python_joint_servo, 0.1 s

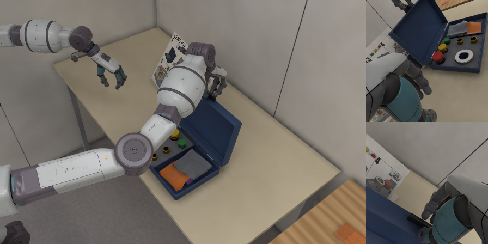R joints 116 23 -65 52 60 -82 27, 1008 -203 294, -16 0 -99, 99 -4 -16, 18, tips 22 39 153, 30 77 155, 6 77 154. L joints 115 56 -85 102 91 -55 -4, 765 199 201, 0 0 -100, -66 75 0, 32, tips 21 -32 153, 30 -84 154, 6 -84 154. Torso joints 419. Base. Camera 205 -986 1263, 45 53 -72, 78 -63 2
right.servo_j([2.027, 0.407, -1.141, 0.903, 1.048, -1.431, 0.463])
right.gripper.move(0.018)
right.move_thumb(0.022, 0.039, 0.153)
right.move_index(0.030, 0.077, 0.155)
right.move_middle(0.006, 0.077, 0.154)
left.servo_j([2.016, 0.985, -1.490, 1.783, 1.589, -0.963, -0.069])
left.gripper.move(0.032)
left.move_thumb(0.021, -0.032, 0.153)
left.move_index(0.030, -0.084, 0.154)
left.move_middle(0.006, -0.084, 0.154)
torso.move(0.419)
base.move(0.000, 0.000, 0.000)

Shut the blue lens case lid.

right.servo_j([2.023, 0.407, -1.140, 0.903, 1.047, -1.428, 0.464])
right.move_index(0.029, 0.076, 0.154)
right.move_middle(0.006, 0.078, 0.154)
left.move_thumb(0.021, -0.031, 0.153)
left.move_index(0.029, -0.085, 0.155)
left.move_middle(0.006, -0.085, 0.154)
